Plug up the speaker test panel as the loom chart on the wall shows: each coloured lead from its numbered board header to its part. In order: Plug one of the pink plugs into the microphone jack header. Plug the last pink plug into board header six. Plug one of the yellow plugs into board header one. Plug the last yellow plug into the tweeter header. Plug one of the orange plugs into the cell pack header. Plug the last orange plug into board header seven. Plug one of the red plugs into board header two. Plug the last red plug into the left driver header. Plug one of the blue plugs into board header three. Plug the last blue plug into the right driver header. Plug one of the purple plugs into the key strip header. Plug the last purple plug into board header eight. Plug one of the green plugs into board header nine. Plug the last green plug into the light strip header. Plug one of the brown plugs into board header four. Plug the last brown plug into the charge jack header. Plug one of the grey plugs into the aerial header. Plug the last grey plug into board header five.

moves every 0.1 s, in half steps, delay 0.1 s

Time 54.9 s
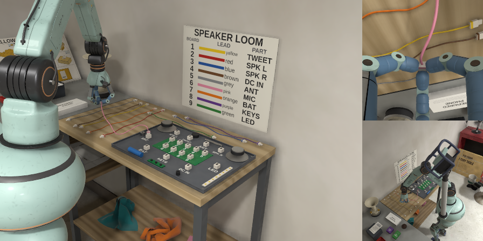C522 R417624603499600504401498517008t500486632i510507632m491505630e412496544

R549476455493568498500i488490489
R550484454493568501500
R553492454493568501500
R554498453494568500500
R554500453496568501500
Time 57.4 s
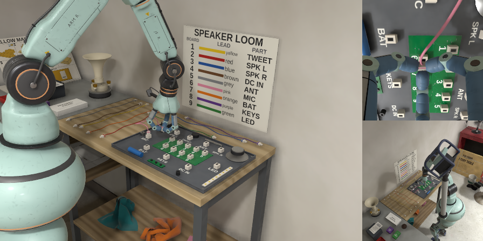C522 R484628542487598511595509530008t500486632i511506632m491505631e451493513

hold
hold
hold
R498502501
R497516503
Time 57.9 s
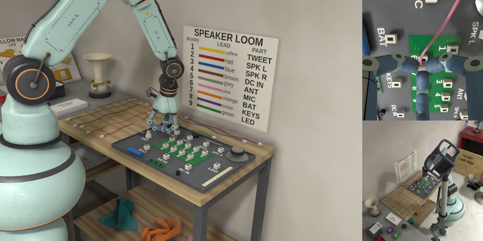C522 R483628542487599511595509530008t500486632i511506632m491505631e451493513

R495532504
R494542505501500502500
R495546507503502500500
R495542504
R498534501
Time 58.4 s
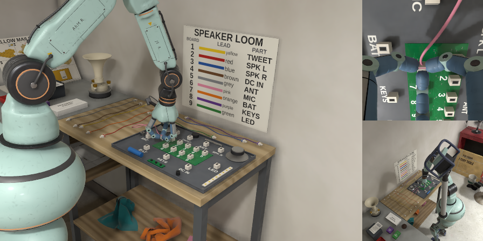C522 R482639544487598512595509530008t500486632i511506632m491505631e456500517

R503518497
R508506493
R508500493t500507495i490490490m503500499
R506500495t500508494i489489488m505499498
R508500493t500509494i488488487m506498497
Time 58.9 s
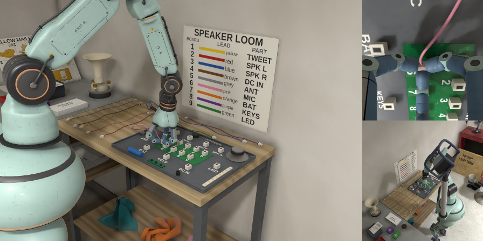C522 R483641543487598513595509530008t500486632i511506632m492505630e458502517

R506500492t500510494
hold
R506500495
hold
hold
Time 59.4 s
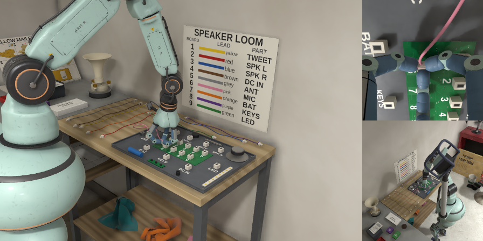C522 R484641542487598513595509530008t500485632i512505632m494505631e458502517

R508500493497500497500
R509500492492498494500
R509498492488500489500i486491488m502498498
R509498492488500486500
R508500493491500489500m503497496
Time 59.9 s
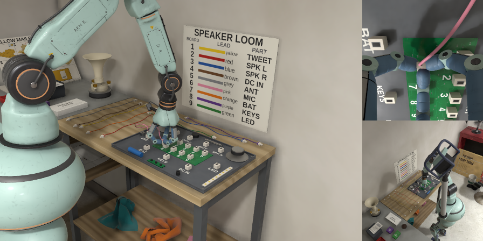C522 R485641541494600505595505529007t500485633i513504632m496503629e456501519

R506500495496500495500i485492488m504497494
Rm503498497
hold
hold
R506500495493500492500
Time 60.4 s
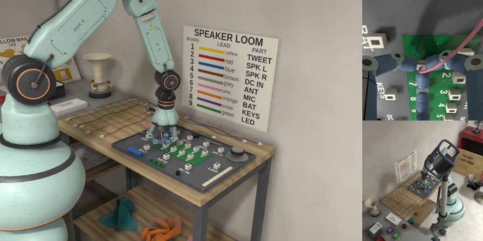C522 R485641541495600504596503529006t500485633i513505632m496502627e455500519

R508498493487500485500
R508498493486500483500
R508498493488500486500t501511492
hold
Rt501512491i483493488m502498498
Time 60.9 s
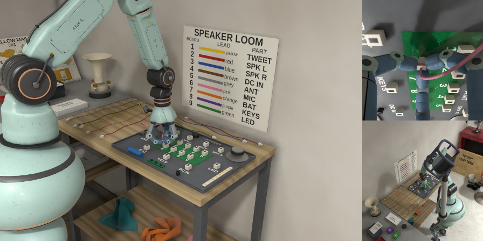C522 R486640540506600494595496530008t500484633i514504633m496502628e452500522

hold
hold
hold
R500500500
R498500504
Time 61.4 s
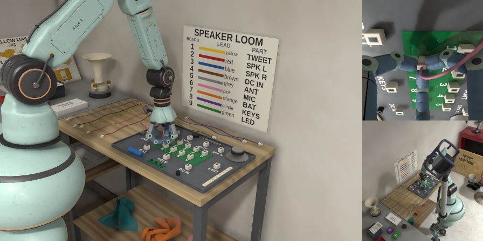C522 R485640540506600494595496530007t500485633i514506633m496502628e452500523

R498498504
R498494501t501511491i483491486
R500490500505500506500t501509493i486492488m501500499
R503488497512500514500t501508495i488492490m501501500
R506490495t501508494i487490488m504500498
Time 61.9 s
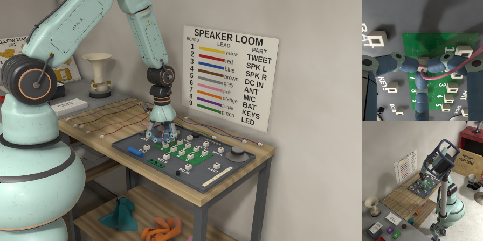C522 R485639541502600498596499529008t500486632i511509632m493503629e452498521

R506492495t500507496i489490490m504500499
R505496496501500502500i490491493m506498497
R505498496
hold
hold
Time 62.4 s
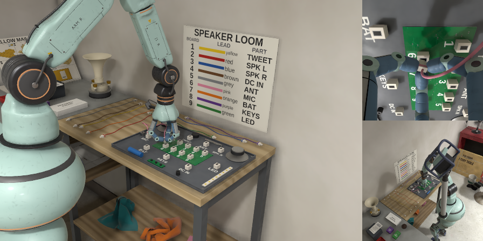C522 R486637540500600500596500529007t500486632i510508633m493503630e453498519

hold
R500500500500498500500
R502502499504490502500
R503502497511482504500
R503502497512478505500
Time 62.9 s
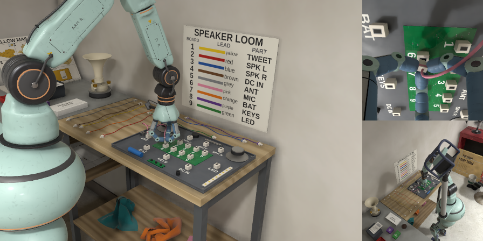C522 R487638540498600503593500536007t500486632i510508633m493503630e454498518

R504502499512476505500
R504504499514476504500
R503504500511478504500
R502504499507486502500
R502504499
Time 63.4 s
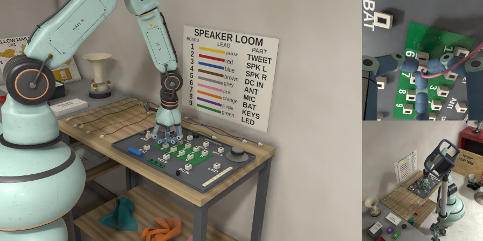C522 R487639540493599513584499554007t500486632i510508633m493503630e457499515

R500504500
R500504500
R500504500t500508496
R500504500t500509495i489491491m506498496
Rt500510494i487490490m508497495
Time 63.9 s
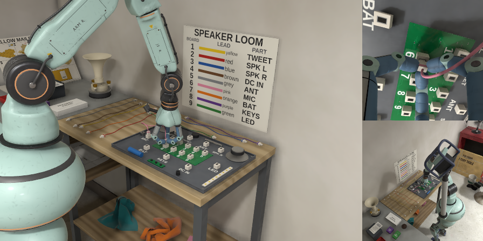C522 R487639540493599513584499554007t500486632i511509633m493503630e457500515

Rt500511493i486489488m509496493
Ri485489488
hold
R503504500t500513492i483488486m511494491
R503506500t500514491i482487484m513494490
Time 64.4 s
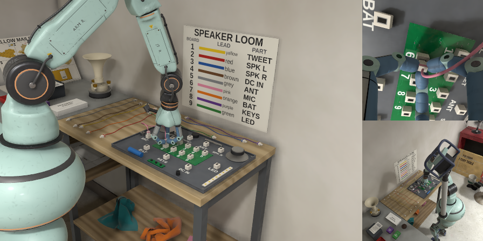C522 R487639540493599513584499554007t500487632i511509633m493503630e457500515

R502508499t500514490m513493489
R502510499
R503512497i481487484
R503512497
R504512499t500514491m512494491
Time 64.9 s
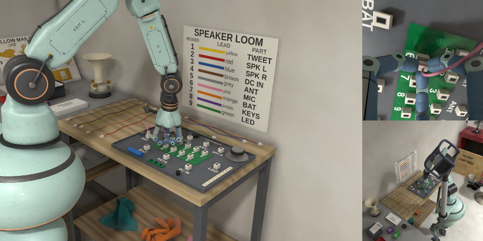C522 R487640540493599513584499554007t500487633i512508634m494503629e458500515

R503512497
R503510497
Rt500513491i481488484m510494491
R503512497i482488485m510494492
Rt500513492
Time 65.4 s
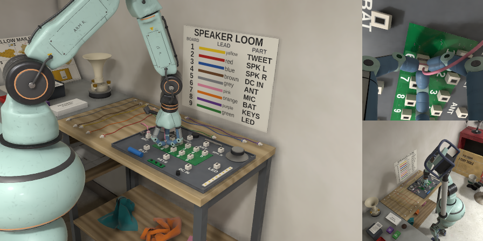C522 R487641540493599513584499554007t500487632i512508634m495503629e458501515

R503512497t500513492
Rt500513491i481487484
hold
hold
R502508499t500512493i483488486m508495493
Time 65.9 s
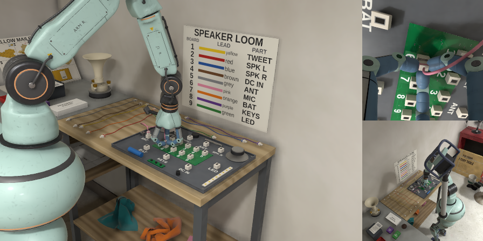C522 R487641540493599513584499554006t500487632i512508634m495503629e458501515

R499502498t500504496i491494492m500499498
Rt500496499i502500497m491505502
Rt500493501i506502499m487507504
R499498498t500492502i507502500
R499490498t500495501i507502500
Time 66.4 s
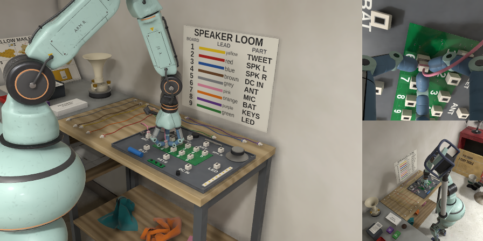C522 R487641539493599513584499554021t500481633i516510633m485509632e458501515

R500482500i503501500
R500476500i501500500
R500462500500502500500i499499500
R497450503500506500500t500501500
R482432510497522500500
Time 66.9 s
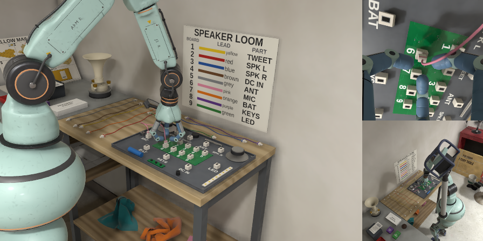C522 R487632540494599513586498552026t500479633i519510632m482510633e453495513

R462420520496536498500
R432432538495546497500
R410456552493552498500
R395476559494558500500
R392488562494560500500
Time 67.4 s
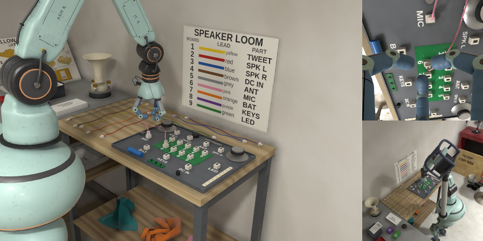C522 R468617550502600509599497511025t500480633i518510632m482510633e432482513

R391494560494558502500
R391498560494558502500
R392498562494558502500
R391498563494560502500
R391498560495558504500
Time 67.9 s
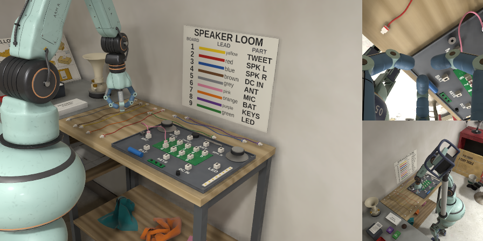C522 R438616566505600501591496458025t500480633i518510632m482510633e418481521

R391500560495558507500
R395508559495558507500
R399522558495558507500
R404546554497560508500
R416568547497556508500
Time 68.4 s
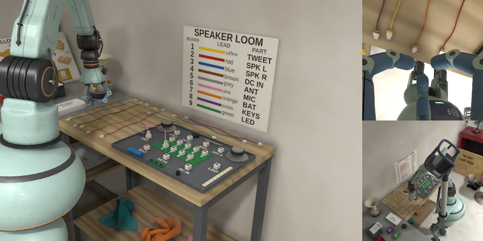C522 R410620581500600495556496417025t500480633i518510632m482510633e409487534

R438584535498550507500
R460586524500538506500
R475570514501524504500
R487548506
R494524502501502502500
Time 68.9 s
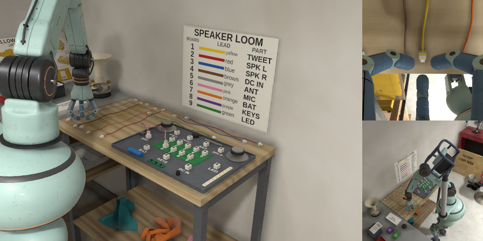C522 R399639587495600494530496405025t500480633i518510632m482510633e405501550

hold
hold
R502502499
hold
R503510495
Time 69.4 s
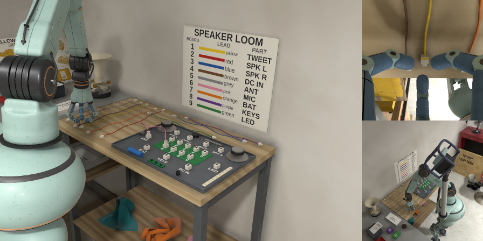C522 R399640587494600494530496405025t500480633i518510632m482510633e405501551

R505520493499498498500
R503526495
R500524500
R500516500
hold
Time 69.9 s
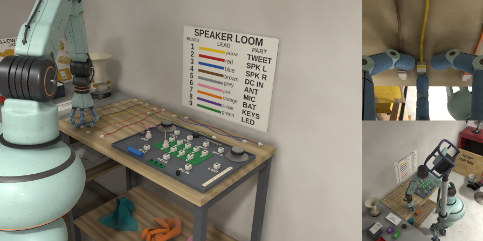C522 R399646586495600494531495405025t500480633i518510632m482510633e406505554

R500502500
hold
R500504500
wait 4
Rt500505500i496498500m504498501
hold
Ri496498500
